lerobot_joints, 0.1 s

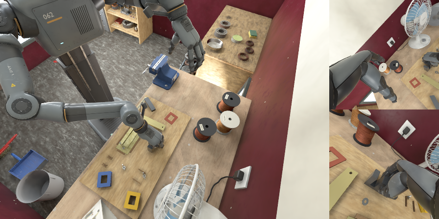R joints 51 32 -70 82 29 -54 59, 658 -34 55, 0 -1 -100, 97 23 0, 20, tips 16 29 123, 25 65 125, 6 65 125, -13 41 59. L joints 54 58 -29 119 56 -98 55, 587 181 395, 0 0 -100, -100 0 0, 96, tips 17 13 122, 29 -106 123, 6 -107 125, -18 -107 121. Torso joints 788. Camera 840 -206 790, -32 40 -86, 72 69 5
{"right_j1.pos": 51.4, "right_j2.pos": 32.4, "right_j3.pos": -69.8, "right_j4.pos": 81.9, "right_j5.pos": 28.9, "right_j6.pos": -53.8, "right_j7.pos": 59.1, "right_grip.pos": 20, "right_thumb_x.pos": 16.1, "right_thumb_y.pos": 28.7, "right_thumb_z.pos": 123.4, "right_index_x.pos": 25.1, "right_index_y.pos": 64.5, "right_index_z.pos": 124.9, "right_middle_x.pos": 5.6, "right_middle_y.pos": 65.0, "right_middle_z.pos": 124.6, "right_ring_x.pos": -13.3, "right_ring_y.pos": 40.8, "right_ring_z.pos": 58.6, "left_j1.pos": 54.1, "left_j2.pos": 58.0, "left_j3.pos": -28.7, "left_j4.pos": 119.1, "left_j5.pos": 55.9, "left_j6.pos": -98.1, "left_j7.pos": 54.6, "left_grip.pos": 100, "left_thumb_x.pos": 16.8, "left_thumb_y.pos": 12.6, "left_thumb_z.pos": 122.0, "left_index_x.pos": 29.1, "left_index_y.pos": -106.0, "left_index_z.pos": 123.5, "left_middle_x.pos": 5.6, "left_middle_y.pos": -106.9, "left_middle_z.pos": 124.6, "left_ring_x.pos": -18.0, "left_ring_y.pos": -107.0, "left_ring_z.pos": 121.0, "t1.pos": 788.1}

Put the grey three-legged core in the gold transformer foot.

{"right_j1.pos": 52.3, "right_j2.pos": 34.3, "right_j3.pos": -68.3, "right_j4.pos": 85.8, "right_j5.pos": 30.2, "right_j6.pos": -56.7, "right_j7.pos": 58.7, "right_grip.pos": 5, "right_thumb_x.pos": 21.5, "right_thumb_y.pos": 65.7, "right_thumb_z.pos": 106.5, "right_index_x.pos": 23.1, "right_index_y.pos": 44.5, "right_index_z.pos": 116.9, "right_middle_x.pos": 5.6, "right_middle_y.pos": 46.7, "right_middle_z.pos": 116.4, "right_ring_x.pos": -13.2, "right_ring_y.pos": 41.2, "right_ring_z.pos": 57.9, "left_j1.pos": 53.9, "left_j2.pos": 58.3, "left_j3.pos": -28.4, "left_j4.pos": 119.7, "left_j5.pos": 56.0, "left_j6.pos": -98.2, "left_j7.pos": 54.8, "left_grip.pos": 100, "left_thumb_x.pos": 16.8, "left_thumb_y.pos": 12.6, "left_thumb_z.pos": 122.0, "left_index_x.pos": 29.1, "left_index_y.pos": -106.0, "left_index_z.pos": 123.5, "left_middle_x.pos": 5.6, "left_middle_y.pos": -106.9, "left_middle_z.pos": 124.6, "left_ring_x.pos": -18.0, "left_ring_y.pos": -107.0, "left_ring_z.pos": 121.0, "t1.pos": 788.6}
